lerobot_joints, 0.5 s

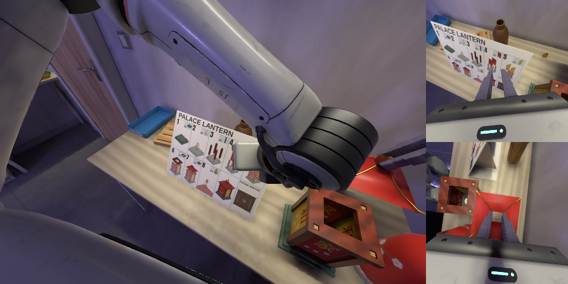R joints 109 63 -100 83 -65 86 -58, 506 -336 290, 8 35 -93, 98 -20 1, 25. L joints 129 0 -109 116 -89 80 130, 406 5 275, 55 18 -82, 32 -95 0, 24. Torso joints 395. Base. Camera 147 25 586, 67 22 -71, 31 -95 0
{"right_j1.pos": 109.1, "right_j2.pos": 63.2, "right_j3.pos": -100.1, "right_j4.pos": 83.5, "right_j5.pos": -64.7, "right_j6.pos": 86.3, "right_j7.pos": -57.7, "right_grip.pos": 20, "left_j1.pos": 128.7, "left_j2.pos": -0.2, "left_j3.pos": -109.1, "left_j4.pos": 115.6, "left_j5.pos": -89.3, "left_j6.pos": 80.3, "left_j7.pos": 130.1, "left_grip.pos": 19, "t1.pos": 395.0, "forward.pos": 0.0, "left.pos": 0.0, "turn_left.pos": 0.0}

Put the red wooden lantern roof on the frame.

{"right_j1.pos": 115.2, "right_j2.pos": 75.0, "right_j3.pos": -101.3, "right_j4.pos": 115.0, "right_j5.pos": -65.2, "right_j6.pos": 82.5, "right_j7.pos": -39.0, "right_grip.pos": 0, "left_j1.pos": 128.8, "left_j2.pos": -0.2, "left_j3.pos": -109.1, "left_j4.pos": 115.7, "left_j5.pos": -89.3, "left_j6.pos": 80.3, "left_j7.pos": 130.1, "left_grip.pos": 19, "t1.pos": 394.5, "forward.pos": 0.0, "left.pos": 0.0, "turn_left.pos": 0.0}
